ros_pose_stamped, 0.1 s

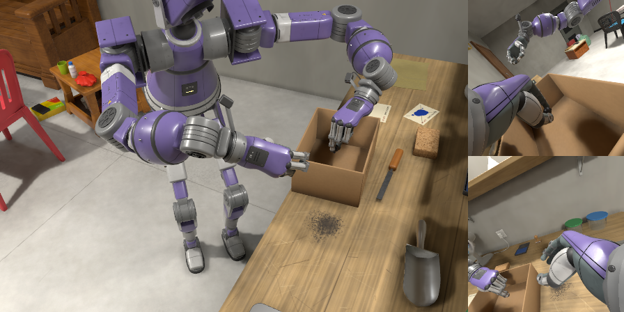R 627 121 232, -41 70 -58, 87 50 0, 28, tips 15 25 124, 24 68 126, 7 68 125, -10 40 66. L 487 304 93, 17 -29 -94, -47 82 -34, 4, tips 15 -34 124, 16 -60 126, 7 -45 63, -10 -43 56. Camera 1288 -175 854, -74 18 -65, 29 95 -7
right_pose: {position: {x: 0.6268, y: 0.1206, z: 0.2321}, orientation: {x: -0.445, y: -0.770, z: -0.228, w: 0.396}}
right_gripper: {position: 0.0285}
right_thumb: {thumb_x: 0.0154, thumb_y: 0.0249, thumb_z: 0.1242}
right_index: {index_x: 0.0241, index_y: 0.0684, index_z: 0.1256}
right_middle: {middle_x: 0.0065, middle_y: 0.0684, middle_z: 0.1250}
right_ring: {ring_x: -0.0100, ring_y: 0.0401, ring_z: 0.0661}
left_pose: {position: {x: 0.4870, y: 0.3035, z: 0.0927}, orientation: {x: -0.253, y: 0.952, z: -0.167, w: 0.047}}
left_gripper: {position: 0.0037}
left_thumb: {thumb_x: 0.0151, thumb_y: -0.0338, thumb_z: 0.1241}
left_index: {index_x: 0.0158, index_y: -0.0601, index_z: 0.1258}
left_middle: {middle_x: 0.0065, middle_y: -0.0449, middle_z: 0.0629}
left_ring: {ring_x: -0.0099, ring_y: -0.0435, ring_z: 0.0556}

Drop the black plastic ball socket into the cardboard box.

right_pose: {position: {x: 0.6267, y: 0.1208, z: 0.2320}, orientation: {x: -0.445, y: -0.770, z: -0.228, w: 0.396}}
right_gripper: {position: 0.0286}
right_thumb: {thumb_x: 0.0154, thumb_y: 0.0244, thumb_z: 0.1248}
right_index: {index_x: 0.0240, index_y: 0.0689, index_z: 0.1248}
right_middle: {middle_x: 0.0065, middle_y: 0.0685, middle_z: 0.1250}
right_ring: {ring_x: -0.0100, ring_y: 0.0401, ring_z: 0.0662}
left_pose: {position: {x: 0.4869, y: 0.3033, z: 0.0913}, orientation: {x: -0.253, y: 0.952, z: -0.166, w: 0.047}}
left_gripper: {position: 0.0061}
left_thumb: {thumb_x: 0.0151, thumb_y: -0.0318, thumb_z: 0.1241}
left_index: {index_x: 0.0158, index_y: -0.0620, index_z: 0.1258}
